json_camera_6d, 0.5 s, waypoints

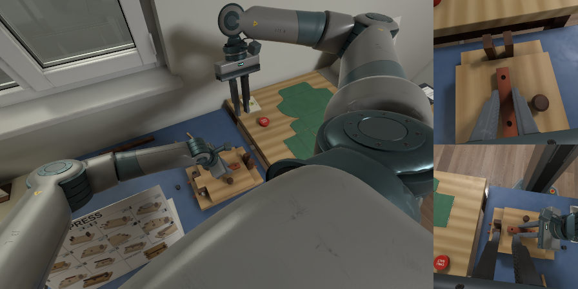R 86 -116 630, 18 81 56, -91 35 -22, 23. L 49 104 805, 43 32 85, 40 77 -49, 23. Base. Head -39 57. Camera 817, 0 -54 -84
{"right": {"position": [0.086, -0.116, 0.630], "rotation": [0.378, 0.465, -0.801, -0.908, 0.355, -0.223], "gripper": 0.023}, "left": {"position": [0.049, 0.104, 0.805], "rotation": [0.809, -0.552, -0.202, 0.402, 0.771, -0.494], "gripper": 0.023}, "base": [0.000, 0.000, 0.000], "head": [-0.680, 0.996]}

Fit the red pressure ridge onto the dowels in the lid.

{"right": {"position": [0.086, -0.116, 0.630], "rotation": [0.374, 0.454, -0.809, -0.909, 0.353, -0.222], "gripper": 0.023}, "left": {"position": [0.048, 0.106, 0.808], "rotation": [0.807, -0.559, -0.190, 0.411, 0.764, -0.498], "gripper": 0.000}, "base": [0.000, 0.000, 0.001], "head": [-0.678, 0.996]}
